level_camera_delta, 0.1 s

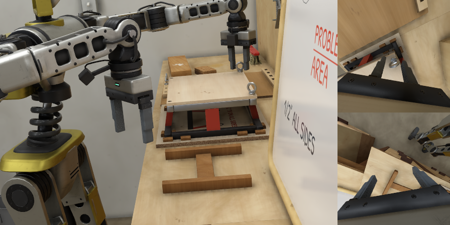R -107 329 1000, 0 100 0, -60 0 80, 99. L 208 352 1669, 0 100 0, 77 0 -64, 43. Base. Camera 492, -3 28 96, 100 10 0

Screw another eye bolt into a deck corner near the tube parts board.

L500500500500440500500 B500500500
